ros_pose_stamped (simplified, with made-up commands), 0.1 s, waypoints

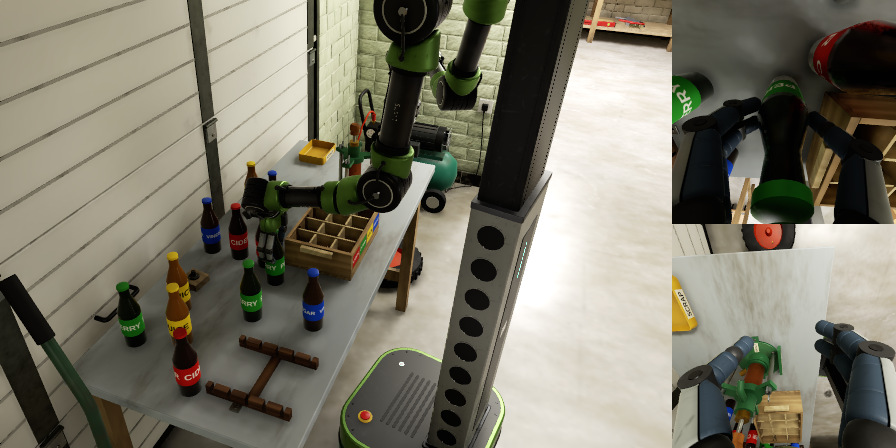R 446 -580 243, 0 0 -100, -97 -24 0, 68, tips 0 -43 145, 12 42 147, -12 42 147. L 442 205 104, 0 0 -100, 19 -98 0, 49, tips 0 34 145, 12 -33 147, -12 -32 147. Base. Camera -341 1167 1040, 43 -71 -56, -85 -53 2
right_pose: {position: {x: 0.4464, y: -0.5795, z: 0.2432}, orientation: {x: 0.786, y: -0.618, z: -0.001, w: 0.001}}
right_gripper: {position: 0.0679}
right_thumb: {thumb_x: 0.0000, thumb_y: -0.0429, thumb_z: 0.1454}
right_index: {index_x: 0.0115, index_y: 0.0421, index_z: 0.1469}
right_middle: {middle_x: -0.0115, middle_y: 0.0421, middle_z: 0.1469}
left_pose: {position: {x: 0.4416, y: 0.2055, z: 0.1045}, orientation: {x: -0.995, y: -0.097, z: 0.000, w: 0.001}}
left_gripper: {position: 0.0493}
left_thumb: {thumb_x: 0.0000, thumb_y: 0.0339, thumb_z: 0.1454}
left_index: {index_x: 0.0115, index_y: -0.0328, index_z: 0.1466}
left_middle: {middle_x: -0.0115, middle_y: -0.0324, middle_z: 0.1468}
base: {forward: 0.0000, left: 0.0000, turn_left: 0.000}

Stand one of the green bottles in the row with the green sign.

right_pose: {position: {x: 0.4458, y: -0.5799, z: 0.2431}, orientation: {x: 0.786, y: -0.618, z: -0.001, w: 0.001}}
right_gripper: {position: 0.0680}
right_thumb: {thumb_x: 0.0000, thumb_y: -0.0432, thumb_z: 0.1454}
right_index: {index_x: 0.0115, index_y: 0.0425, index_z: 0.1469}
right_middle: {middle_x: -0.0115, middle_y: 0.0425, middle_z: 0.1469}
left_pose: {position: {x: 0.4415, y: 0.2052, z: 0.1045}, orientation: {x: -0.995, y: -0.097, z: 0.002, w: 0.003}}
left_gripper: {position: 0.0315}
left_thumb: {thumb_x: 0.0000, thumb_y: 0.0077, thumb_z: 0.1369}
left_index: {index_x: 0.0115, index_y: -0.0131, index_z: 0.1416}
left_middle: {middle_x: -0.0115, middle_y: -0.0128, middle_z: 0.1417}
base: {forward: -0.0003, left: -0.0002, turn_left: 0.000}
